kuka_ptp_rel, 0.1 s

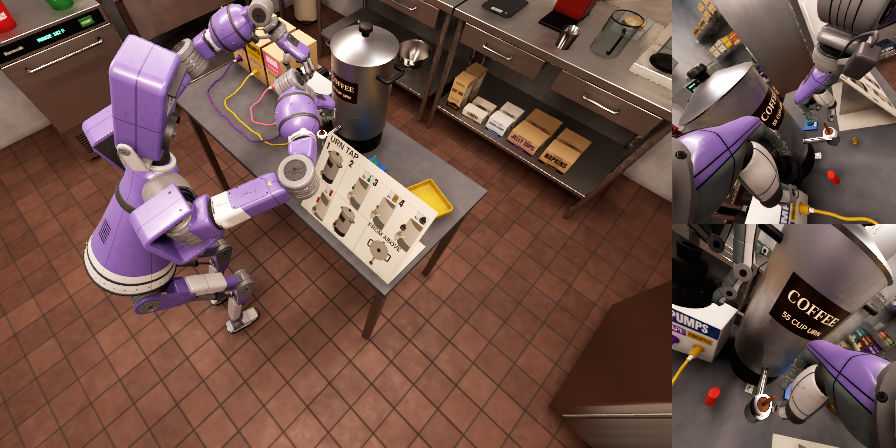R joints 133 23 -84 88 65 -89 71, 615 -40 1047, -1 0 -100, 99 -13 -1, 10, tips 15 29 125, 16 65 126, 7 44 75, -10 40 66. L joints 132 31 -70 65 98 -81 -15, 633 115 1122, 0 0 -100, -62 79 0, 36, tips 14 -20 124, 24 -70 125, 6 -71 126, -10 -43 56. Torso joints 360. Base. Camera 125 -767 1872, 30 40 -87, 80 -60 0

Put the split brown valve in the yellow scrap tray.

R: GRIP(10.0)
L: GRIP(21.3)
